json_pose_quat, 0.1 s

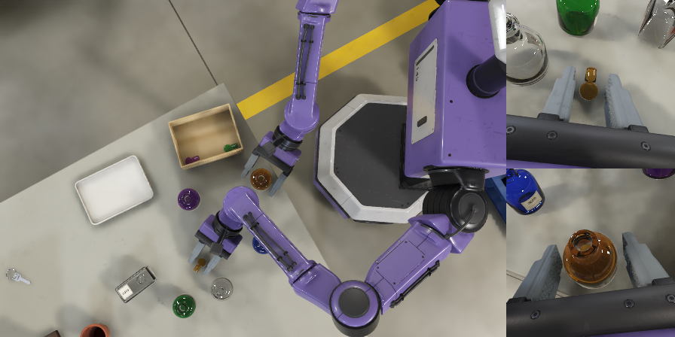R 469 198 24, 41 71 -57, 87 -50 0, 72. L 597 408 19, 43 70 -57, 85 -53 0, 36. Camera 470 323 1265, 1 -12 -99, -100 -8 -1
{"right": {"position": [0.469, 0.198, 0.024], "rotation": [0.232, -0.769, -0.442, -0.399], "gripper": 0.072}, "left": {"position": [0.597, 0.408, 0.019], "rotation": [0.225, -0.774, -0.432, -0.405], "gripper": 0.036}}

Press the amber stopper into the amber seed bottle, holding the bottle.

{"right": {"position": [0.470, 0.199, 0.025], "gripper": 0.032}, "left": {"position": [0.596, 0.408, 0.018], "gripper": 0.000}}
